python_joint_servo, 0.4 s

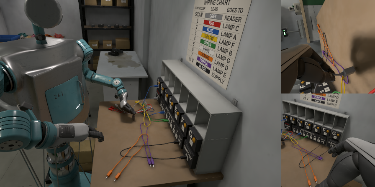R joints 69 83 -64 129 111 -46 10, 362 -199 296, -24 46 -85, 82 57 8, 96, tips 15 -12 123, 21 106 124, 4 106 125. L joints -38 30 21 123 -95 43 56, 325 331 68, 76 10 -64, -13 99 0, 0, tips 13 -42 125, 18 -51 125, 7 -45 63. Torso joints 357. Base. Camera 683 -536 692, -30 84 -46, 93 36 3
right.servo_j([1.204, 1.444, -1.125, 2.246, 1.941, -0.797, 0.179])
right.gripper.move(0.096)
right.move_thumb(0.015, -0.012, 0.123)
right.move_index(0.021, 0.106, 0.124)
right.move_middle(0.004, 0.106, 0.125)
left.servo_j([-0.663, 0.524, 0.373, 2.140, -1.658, 0.750, 0.980])
left.gripper.move(0.000)
left.move_thumb(0.013, -0.042, 0.125)
left.move_index(0.018, -0.051, 0.125)
left.move_middle(0.007, -0.045, 0.063)
torso.move(0.357)
base.move(0.000, 0.000, 0.000)

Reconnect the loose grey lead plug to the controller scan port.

right.servo_j([1.205, 1.441, -1.125, 2.245, 1.939, -0.798, 0.182])
left.servo_j([-0.728, 0.473, 0.372, 2.124, -1.611, 0.738, 0.863])
left.move_thumb(0.016, -0.053, 0.122)
left.move_index(0.019, -0.039, 0.122)
